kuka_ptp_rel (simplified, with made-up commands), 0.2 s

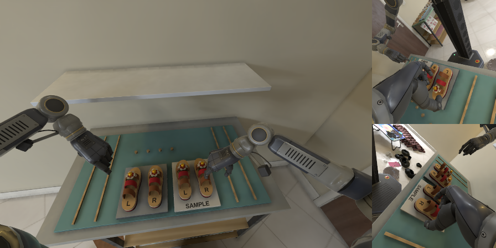R joints 51 71 -90 99 101 -71 -56, 399 -100 139, 0 0 -100, -17 99 0, 43, tips 15 7 125, 15 87 125, 7 43 74, -10 40 66, -22 39 59. L joints 74 89 -91 87 125 -97 -102, 372 320 205, 0 0 -100, 45 89 0, 40, tips 15 -9 116, 15 -84 116, 6 -44 74, -10 -40 66, -22 -39 59. Torso joints 602. Base. Camera 116 5 669, 73 4 -68, 5 -100 0

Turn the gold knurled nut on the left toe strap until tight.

END
